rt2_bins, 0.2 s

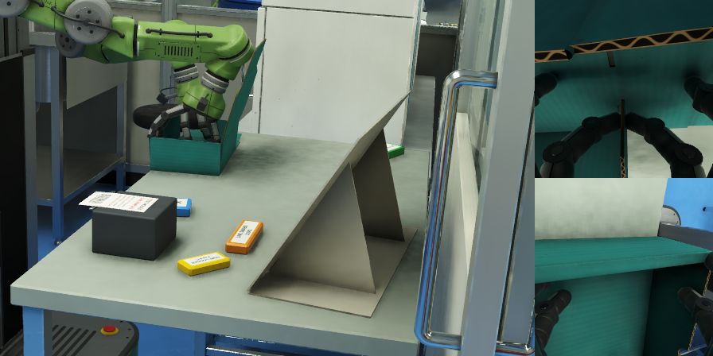R 399 -95 850, -38 -12 -92, -91 -15 40, 115, tips 18 -58 147, 18 73 142, -18 58 146, -18 -58 147. L 395 118 821, 34 -1 -94, 2 100 0, 104, tips 18 57 146, 18 -63 144, -18 -7 142, -18 8 143. Base. Camera 932 -1877 1342, -18 94 -29, 98 20 6

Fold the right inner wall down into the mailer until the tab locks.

0 128 130 144 126 124 125 88 128 128 128 128 123 128 128 128 128 128 128 128 128 126 131 128 128 128 46 128 128 128 128 128 128 128 128 128 128 128 128 128 128 128
